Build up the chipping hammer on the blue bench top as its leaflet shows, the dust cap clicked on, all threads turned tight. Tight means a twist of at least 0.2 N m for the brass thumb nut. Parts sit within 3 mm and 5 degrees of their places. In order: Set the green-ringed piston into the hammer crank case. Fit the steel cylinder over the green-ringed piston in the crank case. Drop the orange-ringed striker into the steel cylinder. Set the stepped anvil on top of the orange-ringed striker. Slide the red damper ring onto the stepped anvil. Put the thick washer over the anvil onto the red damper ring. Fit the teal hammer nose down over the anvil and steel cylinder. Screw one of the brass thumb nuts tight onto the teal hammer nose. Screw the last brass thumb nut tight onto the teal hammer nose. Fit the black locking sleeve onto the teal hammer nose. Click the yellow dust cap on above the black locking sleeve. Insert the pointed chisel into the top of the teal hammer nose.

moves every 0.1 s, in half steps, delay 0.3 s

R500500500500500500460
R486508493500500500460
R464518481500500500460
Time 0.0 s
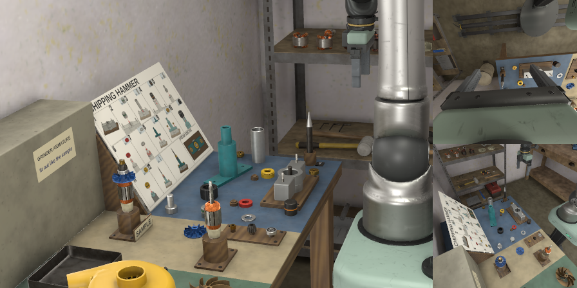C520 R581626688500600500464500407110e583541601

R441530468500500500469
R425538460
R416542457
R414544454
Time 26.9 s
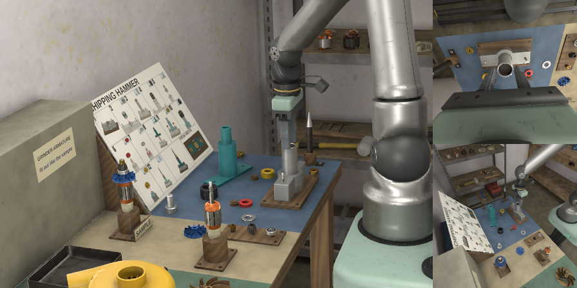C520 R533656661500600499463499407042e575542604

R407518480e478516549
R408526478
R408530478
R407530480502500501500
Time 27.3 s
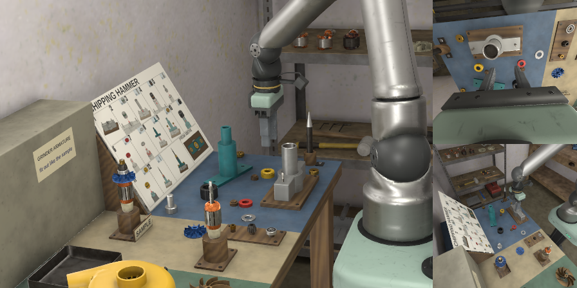C520 R516654657500600500463500407042e572543609

R407530480
R410530478
R410530478
R408530478
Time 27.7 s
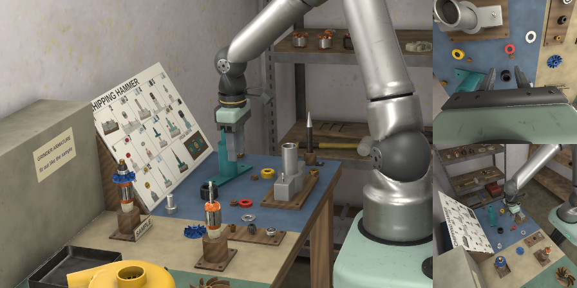C520 R495660652500600500463500407042e561549619

R410532478
R414530480
R426526482e446538519
R440520485
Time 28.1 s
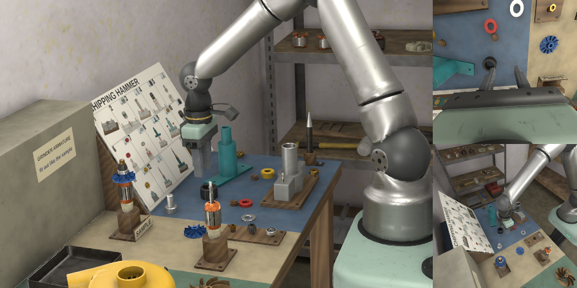C520 R475667648500600500463500407042e546557626

R455514490
R470510494
R486506497
hold
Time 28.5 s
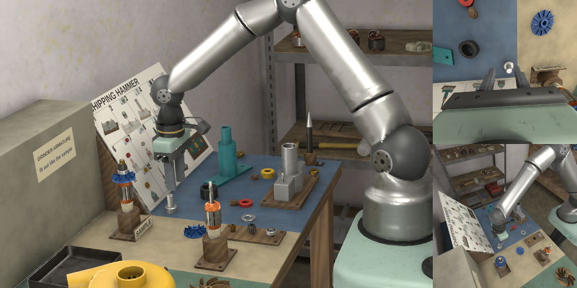C520 R461672644500600500463500407042e536565629

hold
hold
hold
R500522500500500500490
R500544500
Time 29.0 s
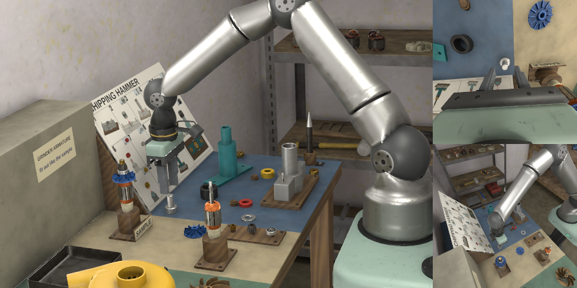C520 R459673644500600500463500407042e534566629

R500544500
R500528500
R499514502
hold
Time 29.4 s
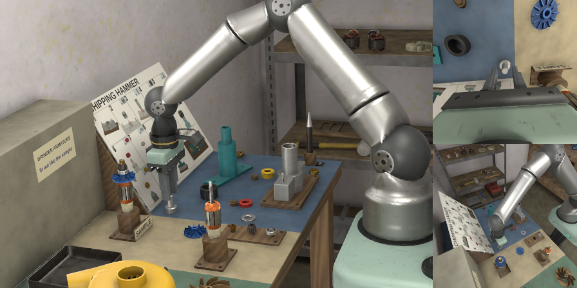C520 R459680644500600500463500407032e532569630

hold
hold
R501500498500500500468
hold
hold
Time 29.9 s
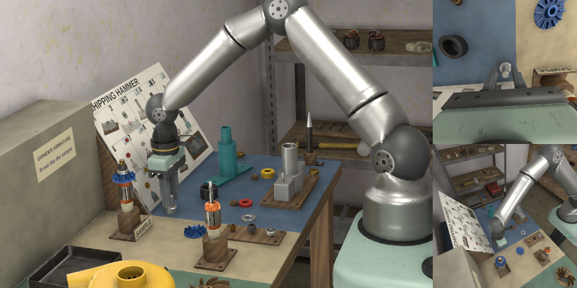C520 R459682644500600500463500407032e531569631

hold
hold
hold
R511476504
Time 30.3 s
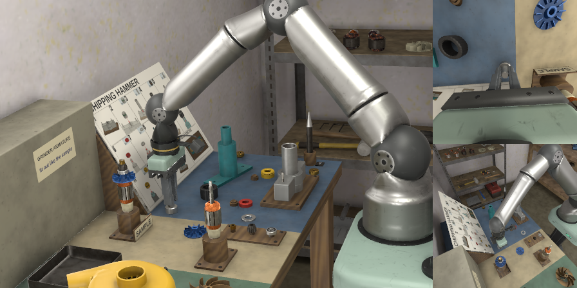C520 R459682644500600500463500407015e531569630

R527452508
R555442513
R578444519
R590446522
R593448520
